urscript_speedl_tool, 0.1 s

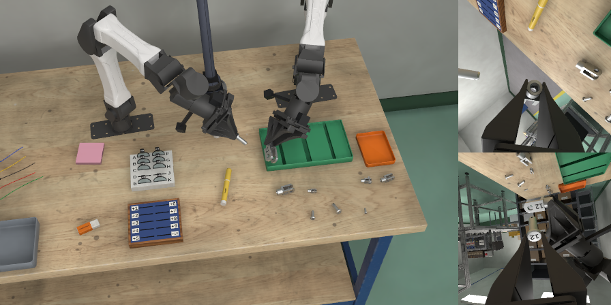R -16 1171 961, 84 53 -14, 13 5 99, 18. L 85 1239 986, -45 65 -61, 78 62 8, 19. Camera 1394, -2 79 61, 100 2 0

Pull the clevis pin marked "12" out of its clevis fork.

speedl(in_tool([0.001, -0.006, 0.012, 0.21, -0.11, 0.57]), a=5) # right
rq_move(205) # right
speedl(in_tool([-0.035, 0.090, 0.011, -0.57, -0.19, -0.34]), a=5) # left
rq_move(224) # left
